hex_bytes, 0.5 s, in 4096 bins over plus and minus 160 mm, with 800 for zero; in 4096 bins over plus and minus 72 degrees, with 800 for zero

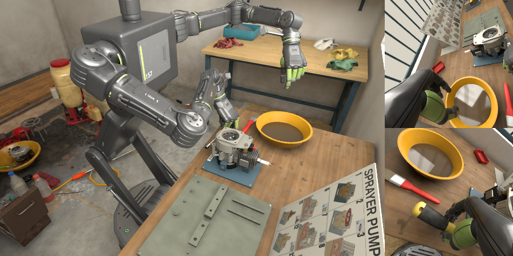R 129 609 822, -11 98 17, 77 19 -61, 20, tips 15 30 124, 24 64 125, 7 65 125, -10 42 56, -22 42 51. L 344 429 852, 0 100 1, -2 -1 100, 19, tips 15 -23 124, 15 -71 126, 6 -43 74, -10 -40 66, -21 -39 60. Base. Camera 1476, -1 60 80, 100 2 0

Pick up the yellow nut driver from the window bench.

81978851680491975FF2F800800800800800800800800800800800800800800800800800800800800800CC4800800800800800800800800800800800800800800800800800800
